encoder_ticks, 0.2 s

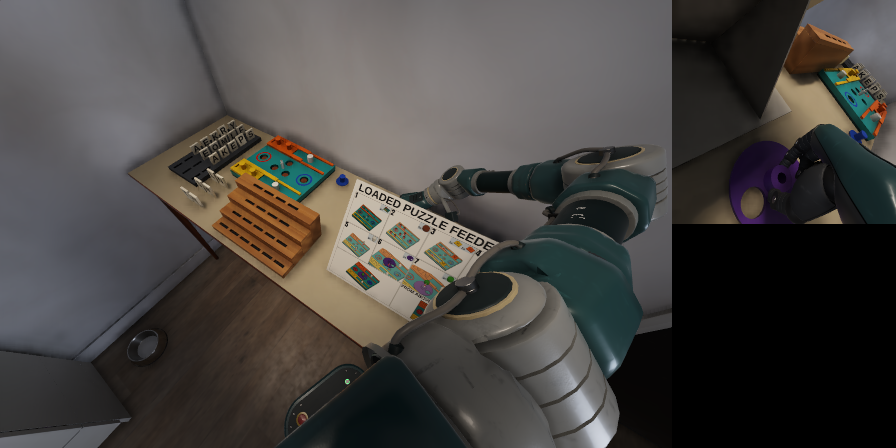R joints 31 85 -75 75 152 -40 -102, 373 -499 26, 0 -1 -100, 67 74 -1, 13, tips 15 28 124, 15 68 125, 6 44 70, -10 40 62, -21 39 56. Torso joints 760. Base. Head -34 54. Camera 112 -48 691, 48 -33 -82, -57 -82 0
2406,3018,1191,2902,3777,1589,883,13,15,28,124,15,68,125,6,44,70,-10,40,62,-21,39,56,760,0,0,2048,1655,2668

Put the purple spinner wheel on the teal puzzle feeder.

2406,3018,1191,2902,3777,1589,883,0,16,39,122,17,57,122,6,44,67,-10,40,59,-20,40,55,760,0,0,2048,1657,2668
